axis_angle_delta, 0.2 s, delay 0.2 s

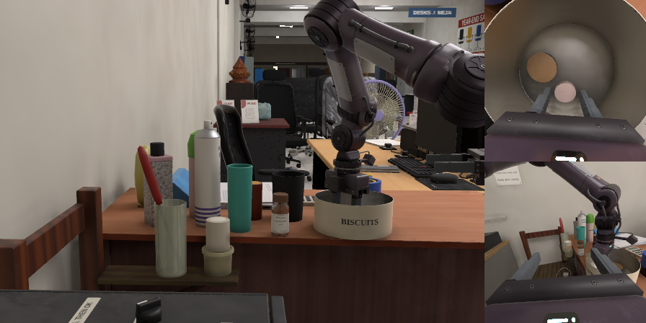R 266 210 206, 17 98 -4, 98 -18 -1, 100. L 455 362 30, 1 0 -100, -82 -57 0, 56. Camera -813 597 376, 99 2 -16, 2 -100 1

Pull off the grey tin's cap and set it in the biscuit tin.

right position: 2.1 3.8 0.3; rotation: 0.01 -1.00 0.07 0.5
left position: 0.0 1.2 8.4; rotation: 0.05 -0.36 0.93 10.5; gripper: 5.9
